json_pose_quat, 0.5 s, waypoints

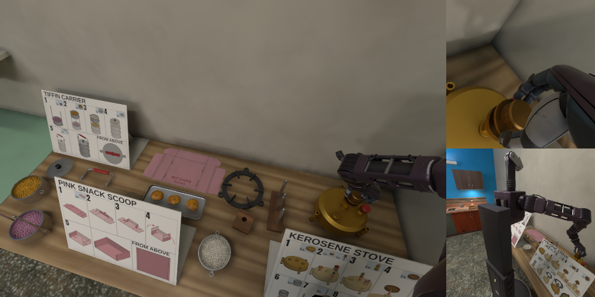R 396 -475 179, 0 0 -100, -13 -99 0, 42, tips 12 12 104, 20 66 105, 5 67 105, -8 34 52, -18 33 46. Base. Camera 127 -10 818, 62 -5 -78, -8 -100 0
{"arm": {"position": [0.396, -0.475, 0.179], "rotation": [0.001, -0.998, 0.065, 0.001], "gripper": 0.042, "thumb": [0.012, 0.012, 0.104], "index": [0.020, 0.066, 0.105], "middle": [0.005, 0.067, 0.105], "ring": [-0.008, 0.034, 0.052], "little": [-0.018, 0.033, 0.046]}, "base": [0.000, 0.000, 0.000]}

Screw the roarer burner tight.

{"arm": {"position": [0.396, -0.475, 0.180], "rotation": [0.001, -0.897, -0.442, 0.001], "gripper": 0.041, "ring": [-0.008, 0.034, 0.054], "little": [-0.018, 0.032, 0.049]}}
